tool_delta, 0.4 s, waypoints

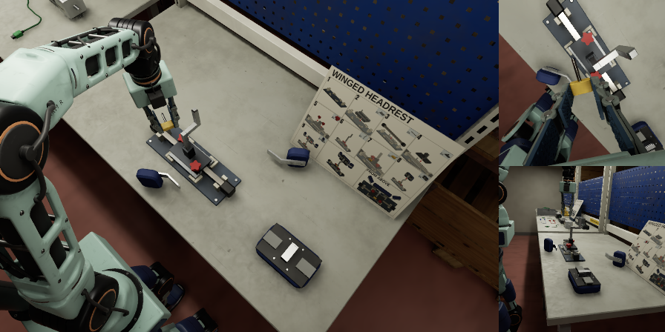R -216 710 474, 0 100 0, 90 0 44, 31. Base. Camera 1830, 0 90 44, 100 0 0

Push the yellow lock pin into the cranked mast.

R486475557500500559469 B500500500
